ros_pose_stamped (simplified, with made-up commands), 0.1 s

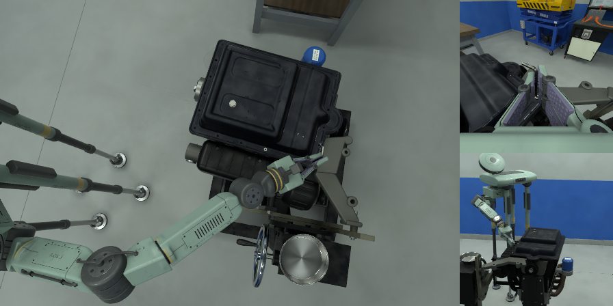R 509 831 1019, 15 93 -34, 99 -16 0, 4. Camera 476 552 1885, -14 9 -99, 56 83 0
pose: {position: {x: 0.5091, y: 0.8308, z: 1.0187}, orientation: {x: -0.621, y: -0.532, z: -0.439, w: 0.372}}
gripper: {position: 0.0038}

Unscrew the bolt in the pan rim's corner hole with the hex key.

pose: {position: {x: 0.5102, y: 0.8312, z: 1.0207}, orientation: {x: -0.640, y: -0.508, z: -0.450, w: 0.360}}
gripper: {position: 0.0000}
